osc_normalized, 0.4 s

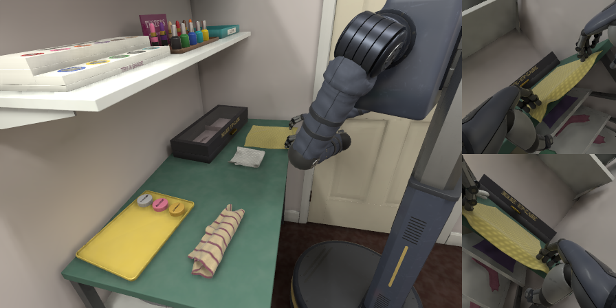R 502 -253 451, 50 30 -81, 70 42 58, 59, tips 15 10 124, 21 84 125, 4 85 125, -12 84 122, -27 83 111. L 397 -75 452, 55 5 -83, -83 -9 -55, 60, tips 15 -10 124, 21 -85 126, 4 -86 125, -13 -84 122, -27 -83 111. Base. Camera -128 812 1021, 64 -59 -50, -70 -71 -6

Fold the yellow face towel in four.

[-0.033, -0.019, 0.001, 0.000, 0.000, 0.000, 0.09, 0.000, 0.000, 0.000, -0.006, -0.004, 0.000, -0.001, -0.013, -0.003, 0.000, 0.000, 0.000, 0.000, 0.000, 0.000, -0.035, -0.017, 0.002, 0.000, 0.000, 0.000, 0.11, 0.000, 0.000, 0.000, 0.000, 0.008, 0.000, 0.003, 0.015, 0.002, 0.000, 0.000, 0.000, 0.000, 0.000, 0.000, 0.000, 0.000, 0.000]
